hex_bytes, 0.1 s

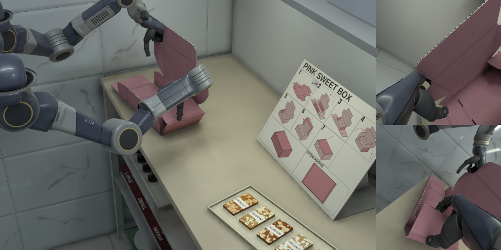R -49 899 1516, -9 98 19, -42 -21 88, 64, tips 17 3 124, 24 82 125, 7 82 125, -11 43 94, -20 39 56. L -111 795 1733, -7 100 -3, -90 -8 -42, 52, tips 15 -13 124, 23 -80 126, 6 -81 125, -10 -40 66, -22 -39 60. Base. Camera 984, 0 54 84, 100 0 0

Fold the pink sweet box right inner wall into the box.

80080080080080080006E8007D97F57F68267F87F78267F47F780181980080080080080080080080080075A800800800800800800800800800800800800800800800800800800
